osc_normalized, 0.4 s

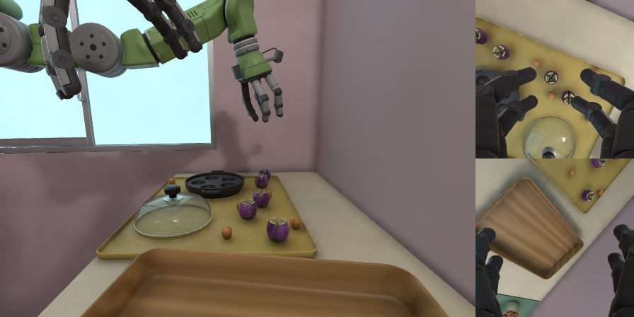R 426 -124 326, 35 13 -93, 80 47 37, 126, tips 18 -74 147, 18 74 147, -18 74 147, -18 -74 147. L 684 176 257, 32 4 -95, 13 -99 0, 48, tips 18 36 146, 18 -28 146, -18 -28 146, -18 28 146. Base. Camera 476 -438 272, 21 96 -20, 98 -21 -2

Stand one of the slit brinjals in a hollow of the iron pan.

[0.000, 0.000, 0.000, 0.000, 0.000, 0.000, -1.00, 0.000, 0.000, 0.000, 0.000, 0.000, 0.000, 0.000, 0.000, 0.000, 0.000, 0.000, 0.000, 0.054, 0.004, 0.007, 0.012, -0.014, 0.002, 0.21, 0.000, 0.000, 0.000, 0.000, -0.004, 0.000, 0.000, -0.004, 0.000, 0.000, 0.004, 0.000, 0.000, 0.000, 0.000]
